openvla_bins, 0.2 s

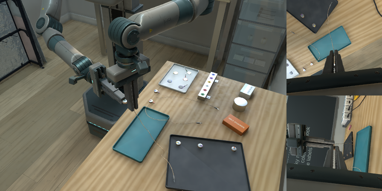R -74 12 843, 66 50 -56, 1 74 67, 7. L -35 34 800, 5 77 63, -77 43 -46, 5. Camera 721, 0 -74 -67

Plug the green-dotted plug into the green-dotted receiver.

128 128 128 128 128 128 0 125 126 130 129 127 129 0
